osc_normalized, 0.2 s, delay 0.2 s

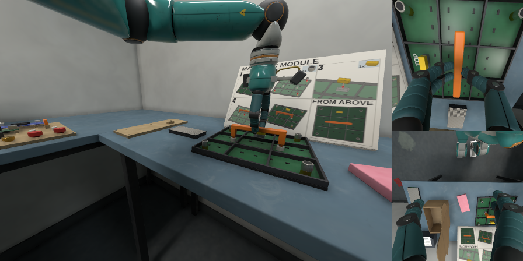R 290 -150 1085, 0 0 -100, 0 100 0, 126, tips 0 -75 146, 12 74 147, -12 74 147. L 543 97 858, 3 -1 -100, -100 2 -3, 11, tips 0 14 144, 12 -13 146, -12 -13 146. Base. Head 33 16. Camera 172 50 941, 81 52 -27, 54 -84 0

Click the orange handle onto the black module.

[0.000, 0.000, 0.000, 0.000, 0.000, 0.000, -1.00, 0.000, 0.000, 0.000, 0.000, 0.000, 0.000, 0.000, 0.000, 0.000, 0.000, 0.000, -0.052, 0.000, 0.000, 0.000, 1.00, 0.000, 0.000, 0.000, 0.000, 0.000, 0.000, 0.000, 0.000, 0.000, 0.000, 0.000, 0.000, 0.000, 0.000]
